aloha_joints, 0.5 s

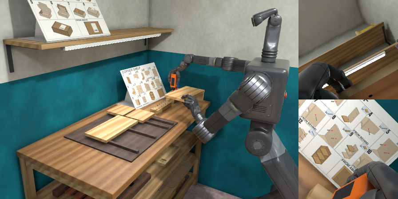R joints 82 47 -76 42 86 -52 -9, 662 -479 156, 1 0 -100, 100 4 1, 36, tips 16 21 124, 20 72 126, 4 72 126, -13 69 121, -28 67 109. L joints 38 -7 -93 61 -99 -86 120, 456 -169 146, 97 -22 10, 10 -2 -100, 11, tips 15 -35 123, 23 -62 124, 4 -61 126, -10 -43 56, -22 -42 51. Torso joints 314. Base. Camera -77 1287 689, 44 -83 -34, -88 -48 3
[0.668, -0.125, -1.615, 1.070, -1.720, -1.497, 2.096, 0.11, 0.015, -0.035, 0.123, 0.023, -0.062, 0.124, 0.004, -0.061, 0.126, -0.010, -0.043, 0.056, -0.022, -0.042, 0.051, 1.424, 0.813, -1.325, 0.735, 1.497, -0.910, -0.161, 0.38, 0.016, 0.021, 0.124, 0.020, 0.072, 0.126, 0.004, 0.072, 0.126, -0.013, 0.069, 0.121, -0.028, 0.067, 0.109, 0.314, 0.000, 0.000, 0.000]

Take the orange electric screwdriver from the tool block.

[0.671, -0.143, -1.623, 1.018, -1.747, -1.528, 2.131, 0.00, 0.018, -0.058, 0.113, 0.023, -0.059, 0.124, 0.005, -0.043, 0.117, -0.010, -0.043, 0.056, -0.021, -0.042, 0.051, 1.426, 0.811, -1.327, 0.731, 1.497, -0.921, -0.161, 0.22, 0.017, 0.043, 0.119, 0.020, 0.053, 0.121, 0.004, 0.060, 0.122, -0.012, 0.065, 0.120, -0.028, 0.067, 0.109, 0.314, 0.000, 0.000, 0.000]
